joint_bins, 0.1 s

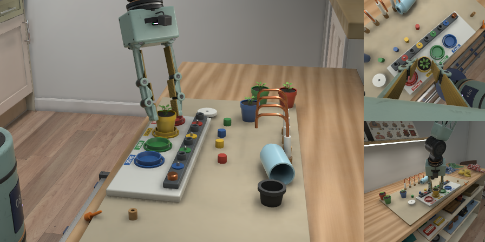R joints -10 15 140 -47 30 124, 515 -37 952, 12 -35 -93, -95 -33 0, 51. Torso joints 31. Base. Camera 348 -1257 1412, 16 91 -37, 98 -17 -1

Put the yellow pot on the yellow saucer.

128 128 128 128 128 128 89 128 128 128 128
